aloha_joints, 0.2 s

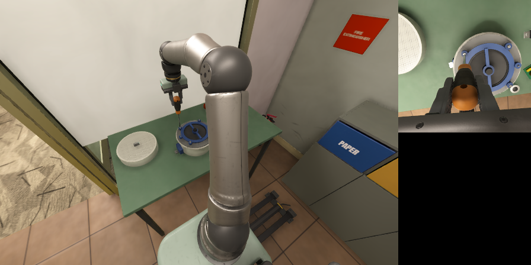R joints 28 26 26 83 -12 74 3, 576 -98 302, 0 -1 -100, -9 -100 1, 31. Torso joints 511. Base. Camera 1 110 722, 59 -34 -73, -50 -86 0
[0.494, 0.448, 0.448, 1.447, -0.202, 1.287, 0.059, 0.28, 0.511, 0.000, 0.000, 0.000]

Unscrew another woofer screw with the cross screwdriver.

[0.438, 0.440, 0.369, 1.448, -0.164, 1.280, 0.549, 0.19, 0.512, 0.000, 0.000, 0.000]
